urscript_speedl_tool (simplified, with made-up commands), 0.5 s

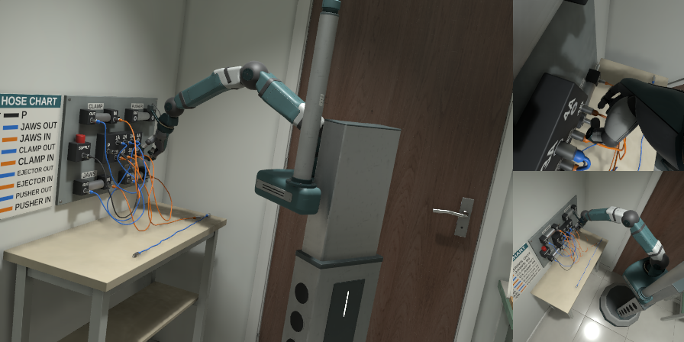R -392 363 1970, -62 71 -33, 32 62 72, 12, tips 17 28 107, 18 66 108, 7 45 68. Base. Camera 602, 3 18 98, 99 -15 0

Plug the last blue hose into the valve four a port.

speedl(in_tool([-0.002, -0.001, -0.020, 0.00, 0.01, 0.01]), a=5)
rq_move(223)
set_thumb([0.002, 0.000, 0.000])
set_index([0.000, 0.000, 0.000])
set_middle([0.000, -0.003, 0.009])
set_base([0.000, 0.000, 0.000])
